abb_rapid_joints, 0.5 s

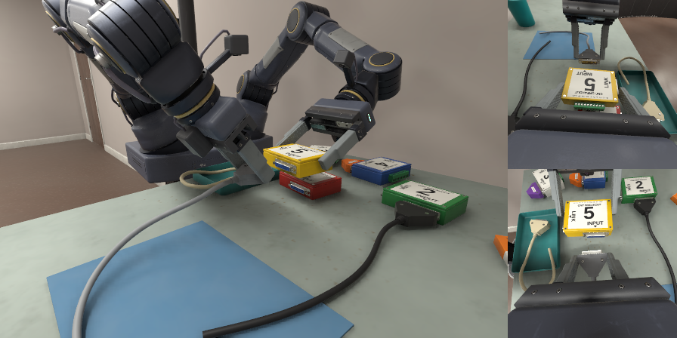R joints 17 53 18 50 4 80 82, 623 -200 877, -2 63 -78, 100 2 0, 54. L joints -17 63 -12 56 54 67 74, 616 -90 880, -4 -85 -53, -100 5 1, 101. Torso joints 408. Camera 963 -428 1007, -79 54 -31, 57 82 -2
T_ROB_R: MoveAbsJ [17.2,53.5,18.1,50.4,4.0,80.4,82.2], vmax, fine, tool0;
T_ROB_R: g_MoveTo 53.9;
T_ROB_L: MoveAbsJ [-16.6,63.3,-12.4,56.2,54.3,67.4,74.3], vmax, fine, tool0;
T_ROB_L: g_MoveTo 101.5;
Set_torso [408.0];

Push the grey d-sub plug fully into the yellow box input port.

T_ROB_R: MoveAbsJ [15.7,53.1,17.8,51.7,5.2,76.9,86.0], vmax, fine, tool0;
T_ROB_R: g_MoveTo 44.2;
T_ROB_L: MoveAbsJ [-16.6,63.3,-12.3,56.2,54.3,67.4,74.2], vmax, fine, tool0;
T_ROB_L: g_MoveTo 91.4;
